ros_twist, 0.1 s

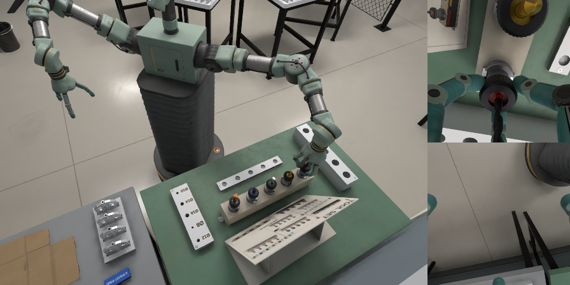R 397 -334 238, 0 0 -100, 0 100 0, 142, tips 0 -82 147, 71 41 147, -71 41 147. L 331 720 137, 0 -1 -100, -2 -100 1, 36, tips 0 26 147, 24 -13 147, -22 -12 146. Base. Camera 972 519 1044, -56 -18 -80, -32 95 1

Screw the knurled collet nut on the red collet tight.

right_twist: {linear: {x: 0.000, y: 0.000, z: 0.000}, angular: {x: 0.00, y: 0.00, z: 0.00}}
right_gripper: {position: 0.142}
right_thumb: {thumb_x: 0.000, thumb_y: 0.000, thumb_z: 0.000}
right_index: {index_x: 0.000, index_y: 0.000, index_z: 0.000}
right_middle: {middle_x: 0.000, middle_y: 0.000, middle_z: 0.000}
left_twist: {linear: {x: 0.005, y: 0.009, z: 0.001}, angular: {x: 0.07, y: -0.03, z: 1.07}}
left_gripper: {position: 0.039}
left_thumb: {thumb_x: 0.000, thumb_y: 0.013, thumb_z: 0.001}
left_index: {index_x: 0.014, index_y: -0.011, index_z: 0.001}
left_middle: {middle_x: -0.012, middle_y: -0.013, middle_z: 0.001}
cmd_vel: {linear: {x: 0.000, y: 0.000}, angular: {z: 0.00}}
